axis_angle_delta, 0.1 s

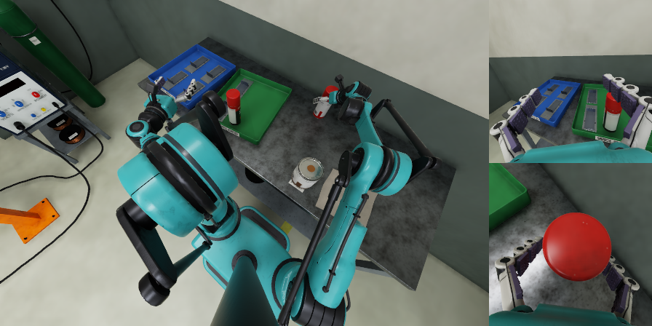R 815 144 96, 46 41 -79, 67 -74 0, 102. L 286 567 340, 90 43 -7, 44 -89 11, 116. Camera 21 41 786, 33 27 -91, 63 -77 0

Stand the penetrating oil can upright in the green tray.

right position: 0.1 -0.1 0.0; rotation: -0.65 0.76 0.02 0.3; gripper: 6.2
left position: 0.0 0.0 0.0
